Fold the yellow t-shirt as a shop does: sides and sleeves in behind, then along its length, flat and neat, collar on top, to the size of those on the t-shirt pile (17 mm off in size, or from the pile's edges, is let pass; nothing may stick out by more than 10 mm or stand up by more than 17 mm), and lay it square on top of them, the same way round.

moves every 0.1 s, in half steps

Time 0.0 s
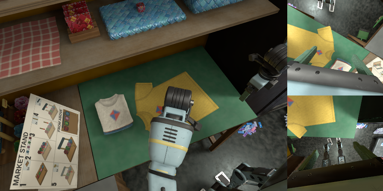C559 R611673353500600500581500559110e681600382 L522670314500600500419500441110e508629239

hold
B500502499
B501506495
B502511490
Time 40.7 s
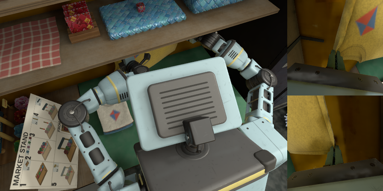C559 R542663460445518582490402515003e632678372 L463662408445518582510598485003e432647316

R514522479493500496500 L514522479493500496500
R517526475493500494500 L517526475493500496500
R520530472493500494500 L520528472493500494500e502492499
R520532470491500494500 L522532470491498494500e509478498
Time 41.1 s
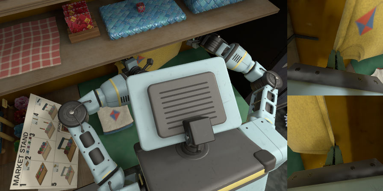C559 R546669455446525581486403520003e637679370 L467668402446525581514597480003e432647316

R522532469489500493500 L522532469489498495500
R523534467491500494500 L523534467489500493500
R521536466491500494500 L523536467491500494500e504494501
R521534466491500496500 L521534466491500494500e510484501
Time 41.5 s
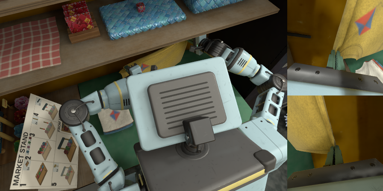C559 R551676447448533579482405527003e643679366 L472676395447533578518594473003e433645316

R523534467489500495500 L523532467491500494500e510490502
R523536467489500493500 L523534467489500493500e507504506
R522536469491500494500 L523536467489500493500e509496504
R520536468491500494500 L523536467491500494500e514486503
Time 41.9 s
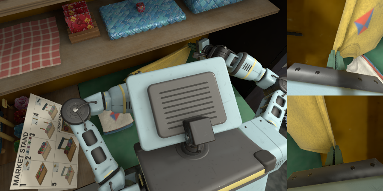C559 R556684440449540576478408534003e649679361 L477684387449541576523591466003e435644317

R523534467489500493500 L522534469491498494500e511492505
R523534467489500493500 L522534469489498493500
R520538468489498493500 L522536469489500493500
R520536468491500494500 L522536469489500493500e511500507
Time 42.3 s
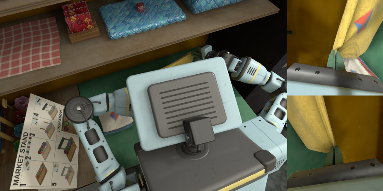C559 R561692433451548572473412540003e655679357 L482692380451549572528587460003e437644319

R522536469491500494500 L520536468491500494500e516486504
R522536469489500493500 L523536467491500494500e513498507
R521538468489500493500 L523538467489500493500e510512511
R520538468489500493500 L520538468489500493500
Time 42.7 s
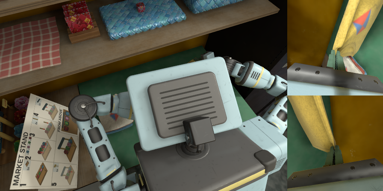C559 R566700426454556569469417546003e659678352 L487700373454556569532583454003e440644320

R520536468489500493500 L520536470489500493500
R520536468489500493500 L522536469489500493500e512506509
R520538470489500493500 L522538469489500493500e521490507
R522538470489500493500 L522536469489500493500e516498508
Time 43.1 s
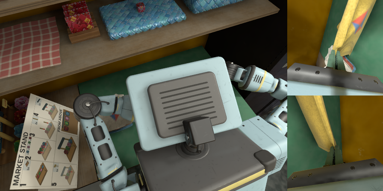C559 R570708419457563564465422552003e663677348 L492708366457563564535577448003e443645322

R522538469489500493500 L522536469489500493500e512516511
R520538468489500493500 L520538470489500493500e512520511
R520538470491500494500 L520538470491500494500
R520538470491500494500 L520538468489500493500
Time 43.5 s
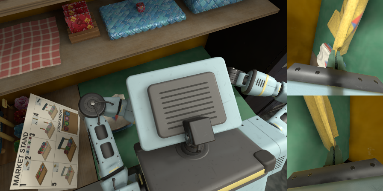C559 R575717412460569560462428558003e666677344 L496716359460570559539572442003e446649325

R520540470489500493500 L520540470489500493500
R520540470489500493500 L522540470491500494500
R520538470489500493500 L522540470491500494500
R522538469489500493500 L520538468489500493500
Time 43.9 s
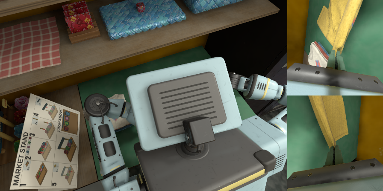C559 R579725405463576554458434563003e668676340 L501725352464576554543565437003e448656328

R521538468489500493500 L521536468489500493500
R520536468489500493500 L522536469489500493500
R522532469491500494500 L522534469491500494500
R523530467491500494500 L520530468491500494500
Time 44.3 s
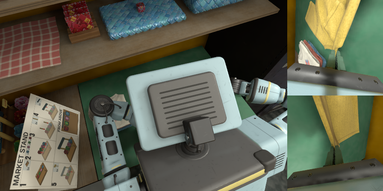C559 R584733398467581549455441567003e670675337 L506732345468581549545558433003e451662330

R520526468491500494500 L520526468491500494500
R520522472491500494500 L520522470491500496500
R517520473493500494500 L517518473493500496500
R516516477495500497500 L516514477495500497500
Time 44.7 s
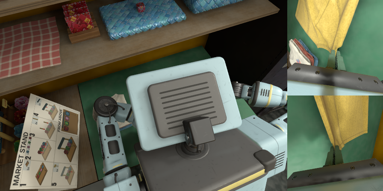C559 R588738392470585544453447570003e672673333 L510737339470585544547553430003e454667331

R513512481495500497500 L513514481495500497500
R510510484495500497500 L510510484497500497500
R507508487 L507508487
R506506491 L506506491498500500500
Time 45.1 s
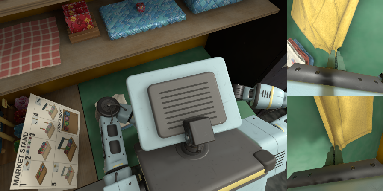C559 R590740389472586542452449572003e673672332 L512739336472586542548551429003e456669332

R503504495498500500500
L502500499
R500500500
hold
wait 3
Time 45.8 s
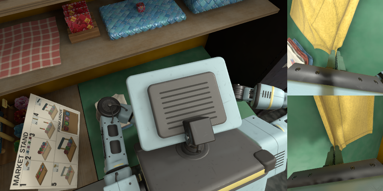C559 R591740388472587542452450572003e673672331 L512739335472586542548550428003e456670332

R503502495 L503504495
R506506491 L506508491
R509508488 L507508487
R507508489 L507506489
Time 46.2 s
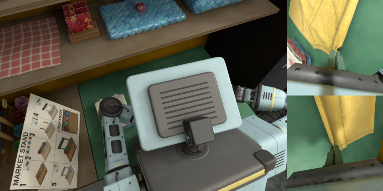C559 R592741386472587542452450572003e674671330 L513741333472586542548550428003e458671332

R504504493 L506504493
L502502499e504496501
Le500494500
hold
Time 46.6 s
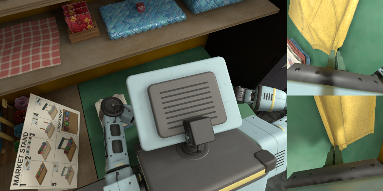C559 R592741386472587542452450572003e674670329 L514741333472586542548550428003e459671333

R500502500
R500502500500500500523 L500500500500500500522
R500500500
hold
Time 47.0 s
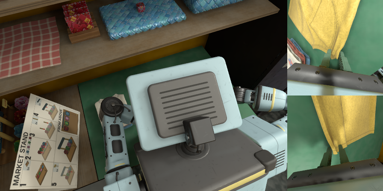C559 R592742386472586542452450572026e674670329 L514741333472586542548550428025e459671333

hold
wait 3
R500500498 L500500498499500498500
R503500497499500498500 L501500496
R506500491497500497500 L504500491497500497500
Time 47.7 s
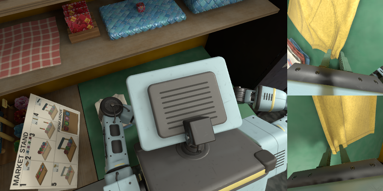C559 R593742386473587541452450572026e674670329 L514741333473587541549549428025e458671333

R507500487495500497500 L509500488495500497500
R510500484491500494500 L512500485491500496500
R513500483489500493500 L513500483489500493500
R513500481489500493500 L513500483489500493500
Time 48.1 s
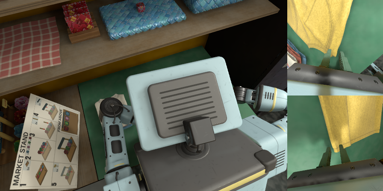C559 R595742382476590536450457575026e674669328 L516741329476590536551543425025e458673332

R513498481489500493500 L514498479489500493500
R513498481489500493500 L513498481489500493500
R513496483489500493500 L511496482490500491500
R509492488489500493500 L509492488490500491500
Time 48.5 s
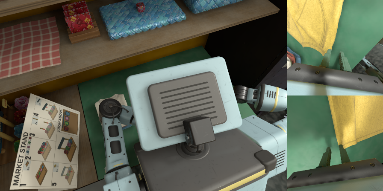C559 R598741378481594529448465578026e675668327 L519740325481594528553534422025e457674332

R506488491489500493500 L506490491489500493500
R504486493491500494500 L506484493491500494500
R503480495491500494500 L504480493493500496500
R503478497493500494500 L501478496493500496500
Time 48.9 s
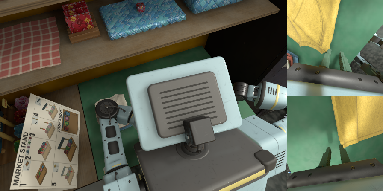C559 R599738376485597522446474580026e674669328 L520737323486597522554526420025e454674331

R502480499495500497500 L500480498495500497500
R500486498 L500486500497500497500
R500492500498500500500 L500492500
L500496500
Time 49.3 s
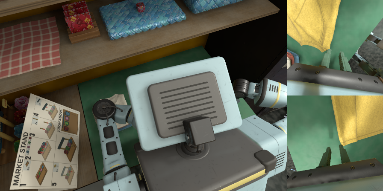C559 R599734376487597519446477581026e674669329 L520734323488597519554523419025e452673331

hold
hold
R498498501500500500509 L499498504500500500509
R494496507 L496496509498500500500
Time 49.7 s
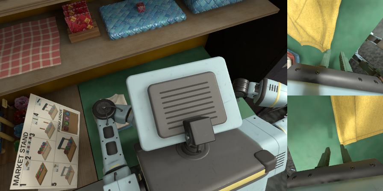C559 R599734376487597519446477581035e674669329 L520733324488597519554523419034e452673331

R490494514499500498500 L491494518
R485492519 L489492528498500500500
R479490528497500497500 L484488537499500498500
R475488533 L480484546497500497500
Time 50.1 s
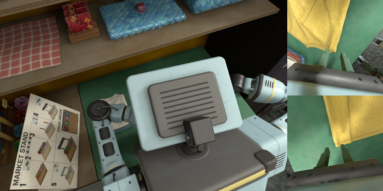C559 R595732381489598517445480581035e671673335 L517731330489598517555520419034e448671329

R469486540496500499500 L477484558497500497500
R466484545497500497500e463520557 L473484565497500497500e469484486
R465486549495500497500 L472484569495500497500
R465486549495500497500 L472486569495500497500
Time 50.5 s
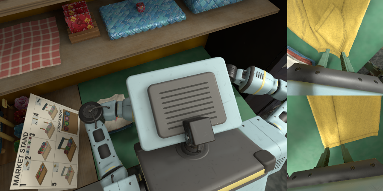C559 R588729391491599513445484582035e663677347 L512728345491599513555516418034e441669326

R465492547497500497500 L472490569497500497500
R467494547497500497500 L472494571497500497500
R467494547495500497500 L474496572497500497500
R467496547497500497500 L474496570497500497500
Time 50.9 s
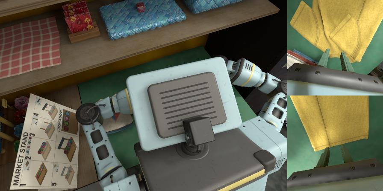C559 R580727402493599510444488582035e653681358 L506726361493599510556512418034e438669325

R467498547497502497500 L472500569497500497500
R469500548497502497500 L472502571497500497500
R471504548497500497500 L474504572495500497500
R471506548497500497500 L475508572495500497500
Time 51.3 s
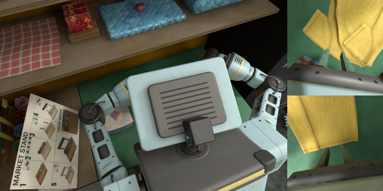C559 R573728412495600506444492583035e642683366 L500727376496600506556507417034e440670326

R471508548497500497500 L474510572497500497500
R471508548497500497500 L474512572499500498500
R472510546497500497500e446496527 L475514572497500497500
R474512547497500497500 L477516573497500497500
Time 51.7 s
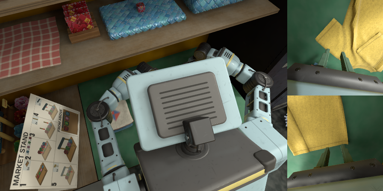C559 R567730423498600503444496583035e630684372 L494729393498600502556503417034e447673329

R477514542497500497500 L479516565499500498500
R481514534497500497500 L482516555499500498500
R484510529499500498500 L485512544
R488508522 L489510534498500500500
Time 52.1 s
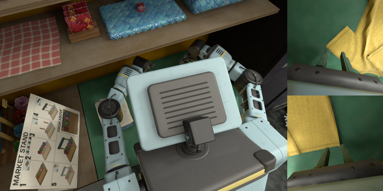C559 R563732430500600500444499583035e620684376 L490732404500600500556500417034e458675332

R492506515500500500500 L494508523
R496504509 L497506514
hold
L500500502
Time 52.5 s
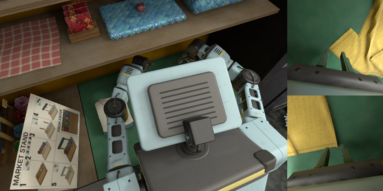C559 R562733432500600500444499583035e617684377 L489733407500600500556500417034e464675334

hold
hold
R500504500 L500504500
R500510500 L500510502
